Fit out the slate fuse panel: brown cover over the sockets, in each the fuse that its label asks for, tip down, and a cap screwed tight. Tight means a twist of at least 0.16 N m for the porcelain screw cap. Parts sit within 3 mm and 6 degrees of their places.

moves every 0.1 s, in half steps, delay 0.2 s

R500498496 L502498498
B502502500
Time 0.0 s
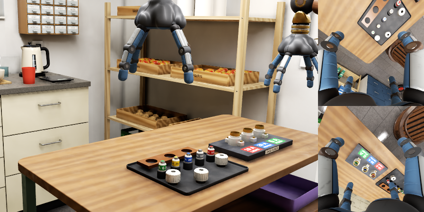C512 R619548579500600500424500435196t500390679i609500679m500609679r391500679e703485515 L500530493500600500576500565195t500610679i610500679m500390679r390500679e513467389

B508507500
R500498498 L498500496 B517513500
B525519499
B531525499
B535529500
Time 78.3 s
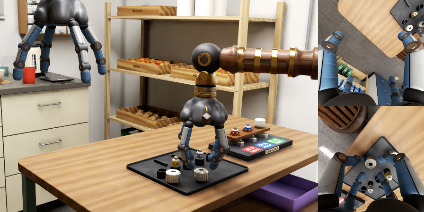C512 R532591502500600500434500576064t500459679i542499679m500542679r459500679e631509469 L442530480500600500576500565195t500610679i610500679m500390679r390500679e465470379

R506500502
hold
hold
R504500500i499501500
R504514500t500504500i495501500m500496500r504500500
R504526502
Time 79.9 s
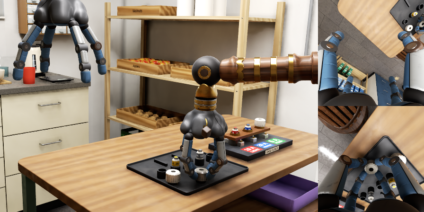C512 R533600503500600500435500576040t500471679i528500679m500531679r470500679e630509470 L442530480500600500576500565195t500610679i610500679m500390679r390500679e465470379

Rt500504500i501500500m500495500r499500500
Rt500502499i496500498m500497498r504500498
R504494500t500506497i489500496m500491495r510500495
R502470500t500510494i483500492m500484492r517500492
R502442500500494502500t500512494i483500492m500483492r518500492
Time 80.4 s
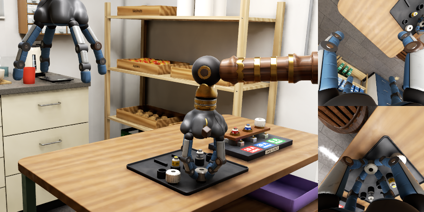C512 R533599503500600500435500576035t500473679i526500678m500528679r472500679e630509470 L442530481500600500576500565195t500610679i610500679m500390679r390500679e465470379

R506418502500472500500t500511494
R510408508500450500500m499484492r517500492
R519420527500438500500
R531438547500434498500
R542452569500434498500
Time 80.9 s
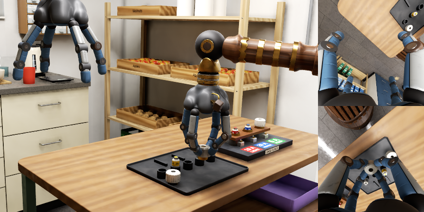C512 R535579505499600500414499550033t500474678i526500678m500527678r473500678e633510466 L442530480500600500576500565195t500610679i610500679m500390679r390500679e465470379

R550464583500436498500
R556476592500436498500
R557482594500434500500e513494542
R558490592500434500500
R559494594500436500500
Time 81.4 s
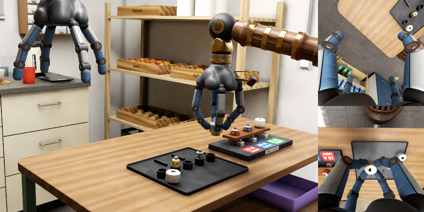C512 R547570528499600500401499489033t500474678i525500678m500527678r473500678e635509471 L442530481500600500576500565195t500610679i610500679m500390679r390500679e465470379

R559496594500436500500
R559498594502434500500
R557500594502434500500
R557498594500436500500
R559498594500436500500e532476579
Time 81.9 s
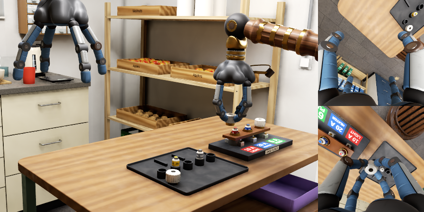C512 R563570554500600500426499433033t500474678i525500678m500527678r473500678e640507484 L442530481500600500576500565195t500610679i610500679m500390679r390500679e465470379

R557500594502436500500
R556502590502436500500
R552504581500434500500
R546506571500438502500
R538506559502444502500
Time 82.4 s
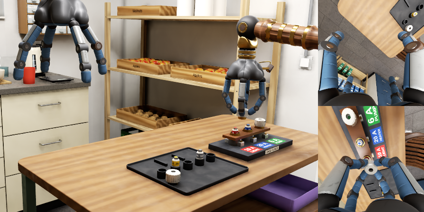C512 R578571580501600499480499402033t500474678i525500678m500527678r473500678e649499503 L442530481500600500576500565195t500610679i610500679m500390679r390500679e465470379

R531508545502450500500
R521510533502458500500
R512514518500464502500
R506516506500470502500
R504516500502474500500
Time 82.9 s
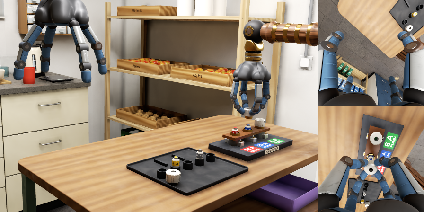C512 R585574592500600499526499403033t500474678i525500678m500527678r473500678e653494513 L442529481500600500576500565195t500610679i610500679m500390679r390500679e465470379

R502516496502476500500
R502508498500484500500
hold
hold
hold
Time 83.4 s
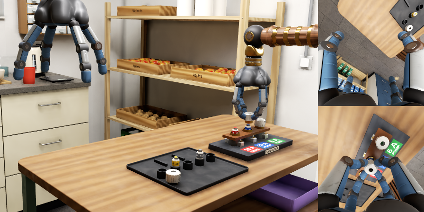C512 R586578592501600499542499409033t500474678i525500678m500527678r473500678e654493515 L442530481500600500576500565195t500610679i610500679m500390679r390500679e465470379

Ri484499492m498484492r517499492
hold
R500498496
hold
R500498496
hold
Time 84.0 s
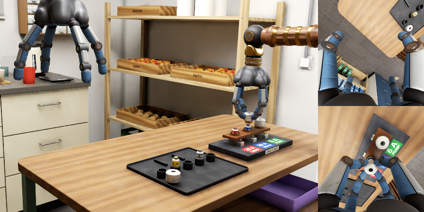C512 R585578592501600500542499409033t500474678i525500678m499527678r473500678e654493514 L442530481500600500576500565195t500610679i610500679m500390679r390500679e465470379

hold
R502506498
R502516498
R502520498
R502518498
R500512498
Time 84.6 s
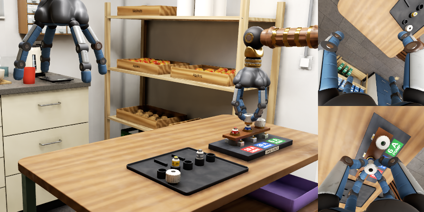C512 R585580592501600499542499409033t500474678i525500678m499527678r473500678e653493514 L442530481500600500576500565195t500610679i610500679m500390679r390500679e465470379

R502508498
R502508498
R502506498
R502502498
hold
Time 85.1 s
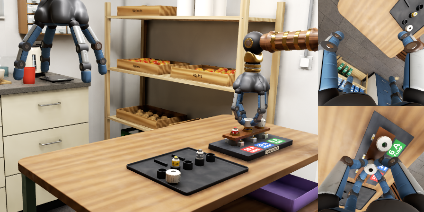C512 R585584592501600499542499409033t500474678i525500678m499527678r473500678e652493514 L442530481500600500576500565195t500610679i610500679m500390679r390500679e465470379

hold
R502500496502544500500m499484492r517501492
R502500496502586500500
R502500496500600500500
R500500496500602500500
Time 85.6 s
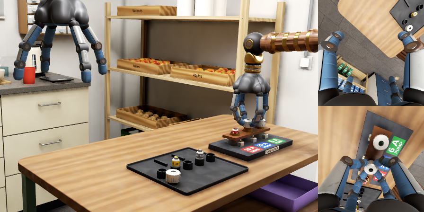C512 R586584592500600500511500401033t500474678i525500678m500527678r473500678e651495512 L442530481500600500576500565195t500610679i610500679m500390679r390500679e465470379

R500500496500602500500e478502495
R500500496500600500500
R500500496500600500500
R500500496500600498500
R500500496498600498500
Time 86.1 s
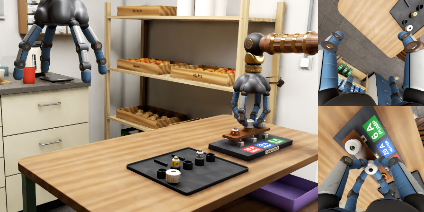C512 R586584592499600500424500435033t500474678i525500678m500527678r473500678e646498507 L442530481500600500576500565195t500610679i610500679m500390679r390500679e465470379

R500500496500600500500
R500500496500598500500
R500500496500598500500
R498500496500596500500
R498500496500596500500
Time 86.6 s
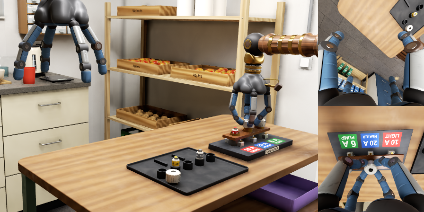C512 R585585592500600500403500526033t500474678i525500678m500527678r473500678e640499503 L442530481500600500576500565195t500610679i610500679m500390679r390500679e465470379

R498500496500596500500e488500504
R498500498500594500500
R498500498500594500500
R498498498500596502500t499511495m498484492r517499492
R498498498500596502500
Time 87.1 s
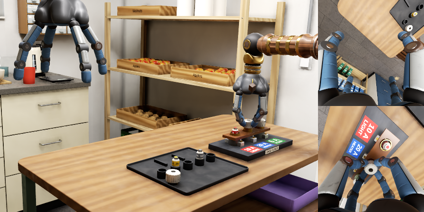C512 R585585592500600500462500593033t500474678i525500678m500527678r473500678e637500501 L442529481500600500576500565195t500610679i610500679m500390679r390500679e465470379

R498500498500596500500
R500500498500596500500
R500498498500596500500
R500500498500596500500
R500500498502594500500
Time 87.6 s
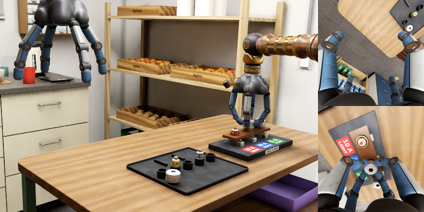C512 R585585592500600500552500585033t500474678i525500678m500527678r473500678e633501500 L442530481500600500576500565195t500610679i610500679m500390679r390500679e465470379

R500498498502594500500e492496504
R500498498500596500500
R500500500500596500500t499510495i485499493r518499491
R500500498502596500500
R500498498502596500500
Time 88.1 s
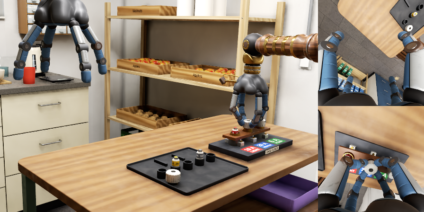C512 R585585592500600500598500519033t500474678i525500678m500527678r473500678e631501499 L442530481500600500576500565195t500610679i610500679m500390679r390500679e465470379

R500498498500594500500
R500498498500566500500
R500498498500526500500
hold
hold
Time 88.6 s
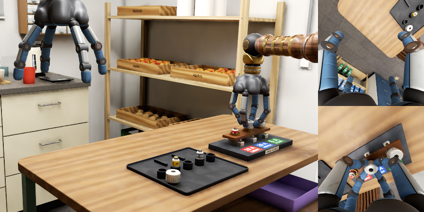C512 R585585592500600500584500446033t500474678i526500678m500527678r473500678e628501497 L442530481500600500576500565195t500610679i610500679m500390679r390500679e465470379

Rt499507497i490500496m499489495r512499495
R500498498500496500500t500502499i497500499m500497499r503500499
R500498498500492500500t500499500i501500500m500501500r499500500
R500500498500486500500t500499500i501500500m500501500r499500500
R500500498500454500500t500498500i502500500m500502500r498500500
R502498498500420502500t500498500i502499500m500502500r497500500
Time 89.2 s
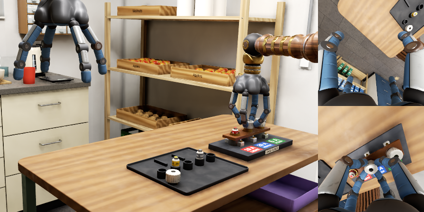C512 R585585592501600500587499451037t500473679i528501679m500529679r472500679e628501497 L442530481500600500576500565195t500610679i610500679m500390679r390500679e465470379

R502498500500406502500t500497499i502499499m500503499
R502498500500402500500e514496516
R502498500500402500500t500498500i502500500m500501500
R504498498500404502500r499500500
R502498498500404502500t500499501
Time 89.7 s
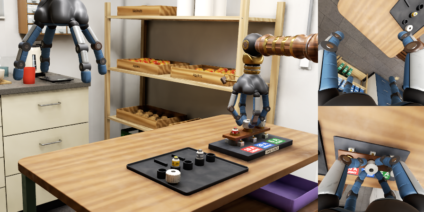C512 R585585592501600500594499535043t500469678i530500678m500532678r469500679e631501499 L442530481500600500576500565195t500610679i610500679m500390679r390500679e465470379

R500500498500402500500i501500500
R502498500500402500500i501500500
R502498498500402500500
R502498498500404500500
R502498498500404500500m500501500
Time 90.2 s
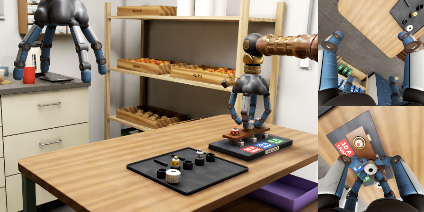C512 R585585592500600501527499596044t500468679i532500679m500532679r468500679e634501500 L442530481500600500576500565195t500610679i610500679m500390679r390500679e465470379

R504498498500402500500e513492520
R502498498498402500500
R502498500498404500500
R500498498500404502500
R502498498500402502500
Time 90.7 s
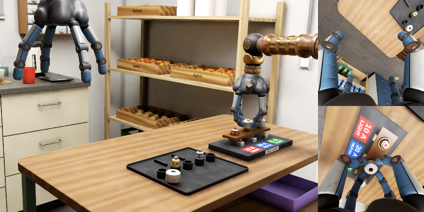C512 R585585592500600500438500579045t500468679i532500679m500533679r468500679e638500502 L442530481500600500576500565195t500610679i610500679m500390679r390500679e465470379

R502498496500402500500
R502498498500404500500
R502498498500404500500e515490522
R502498498500402500500
R504498500500402500500
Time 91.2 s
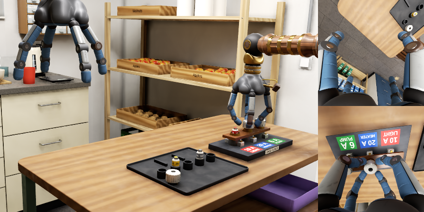C512 R585585592500600500400500506045t500468679i532500679m500533679r468500679e640499504 L442530481500600500576500565195t500610679i610500679m500390679r390500679e465470379

R502498498500404500500
R502498498500404500500
R500498498500402502500
R502498498500400502500
R502498498500398500500e519482529
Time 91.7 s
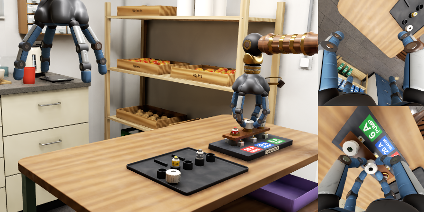C512 R585585592500600500445500417045t500468679i532500679m500533679r468500679e646497508 L442530481500600500576500565195t500610679i610500679m500390679r390500679e465470379

R502498498500398500500
R504498498498426500500
R502498498500468500500
R502498498500494502500
hold
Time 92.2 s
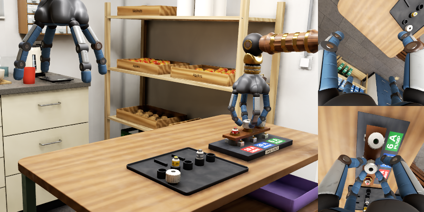C512 R585585592501600500515500401045t500468679i532500679m500533679r468500679e651494512 L442530481500600500576500565195t500610679i610500679m500390679r390500679e465470379

hold
R500498496500502500500t500505500i495500500m500496500r505500500
R500498498500504500500
R502498498500506500500t500505500m500496500r505500500
R502498498500506500500t500499500i499500500m500495500r505500500
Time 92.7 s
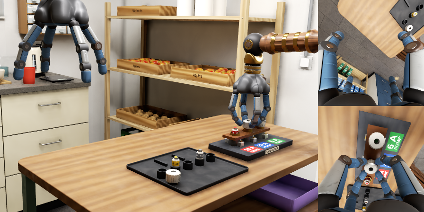C512 R585585592500600500514500401040t500471679i529500679m500530679r471500679e651494512 L442530481500600500576500565195t500610679i610500679m500390679r390500679e465470379

R502500496500530500500r501500500
R502500496500572500500m500495500
R500498498500596500500t500506498i494500497m500496497r506500497
R500498500500600498500t500511496i487500495m500491495r513499494
R502500498500598498500t500515494i481500491m499484491r519499491
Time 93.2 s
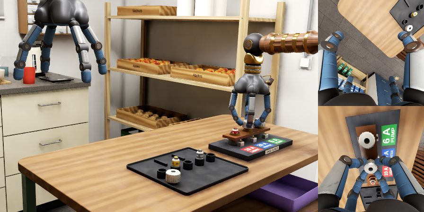C512 R585585592500600499467499406036t500470679i529500679m501526679r472501679e648496509 L442529481500600500576500565195t500610679i610500679m500390679r390500679e465470379

R502498498500598500500r518499491
R500498496502598500500t500512494r518499491
R500498496500598498500
R502498496500598500500e486500502
R502498496500598500500
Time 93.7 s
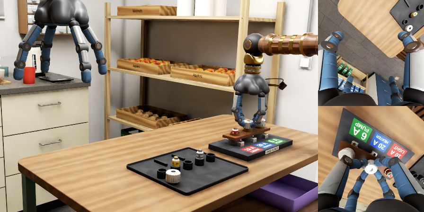C512 R585585592500600500407500464033t500473679i527500678m500526678r474501679e643498506 L442530481500600500576500565195t500610679i610500679m500390679r390500679e465470379

R500498496500598500500
R500498496500598500500
R500498496500598500500
R500498496500598500500
R500498496500598500500
